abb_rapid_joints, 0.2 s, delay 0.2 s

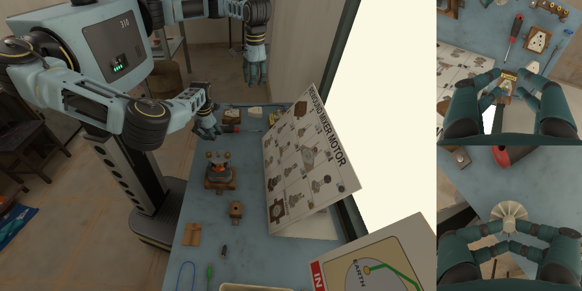R joints 67 1 -105 91 -114 76 -70, 313 82 46, 0 0 -100, 97 -24 0, 12, tips 19 -14 108, 19 14 108, -19 4 108, -19 -6 108. L joints 84 56 -81 107 88 -94 -6, 463 230 250, 0 -1 -100, -55 84 0, 24, tips 19 20 131, 19 -20 131, -19 -20 131, -19 21 131. Torso joints 778. Base. Camera 611 -478 619, -29 65 -70, 94 34 -7
T_ROB_R: MoveAbsJ [67.0,0.7,-105.4,91.4,-114.2,76.2,-69.6], vmax, fine, tool0;
T_ROB_R: g_MoveTo 12.3;
T_ROB_R: Set_thumb [18.6,-14.1,107.9];
T_ROB_R: Set_index [18.6,14.4,108.2];
T_ROB_R: Set_middle [-18.6,4.5,108.1];
T_ROB_R: Set_ring [-18.6,-6.3,107.9];
T_ROB_L: MoveAbsJ [83.7,55.7,-81.4,106.9,87.7,-94.0,-6.0], vmax, fine, tool0;
T_ROB_L: g_MoveTo 24.4;
T_ROB_L: Set_thumb [18.5,20.5,131.3];
T_ROB_L: Set_index [18.6,-20.1,130.7];
T_ROB_L: Set_middle [-18.6,-20.5,130.6];
T_ROB_L: Set_ring [-18.6,20.5,130.8];
Set_torso [778.0];
Set_base [0.0,0.0,0.0];

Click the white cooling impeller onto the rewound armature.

T_ROB_R: MoveAbsJ [74.7,9.7,-99.3,102.8,-107.5,82.2,-70.8], vmax, fine, tool0;
T_ROB_R: g_MoveTo 0.0;
T_ROB_R: Set_thumb [18.6,-9.7,104.5];
T_ROB_R: Set_index [18.6,5.7,103.0];
T_ROB_R: Set_middle [-18.6,-3.3,102.5];
T_ROB_R: Set_ring [-18.6,1.1,102.0];
T_ROB_L: MoveAbsJ [83.7,55.6,-81.5,106.9,87.7,-94.0,-5.9], vmax, fine, tool0;
T_ROB_L: g_MoveTo 24.2;
T_ROB_L: Set_thumb [18.5,20.3,131.2];
T_ROB_L: Set_index [18.6,-20.3,131.1];
T_ROB_L: Set_middle [-18.6,-20.4,130.7];
T_ROB_L: Set_ring [-18.6,20.8,130.8];
